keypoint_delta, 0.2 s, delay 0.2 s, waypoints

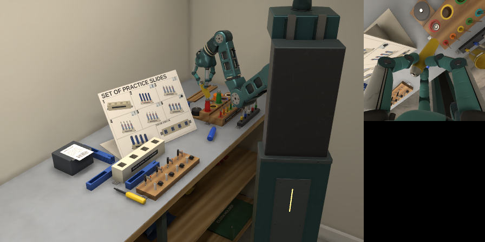R 92 703 1733, -5 100 8, 93 8 -36, 19, tips 0 -20 152, 9 5 146, -19 11 152. Base. Camera 922, -1 46 89, 100 2 0

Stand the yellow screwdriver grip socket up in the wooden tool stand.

R594547598448483464416489464t500513494i500500500m515489491 B500500500
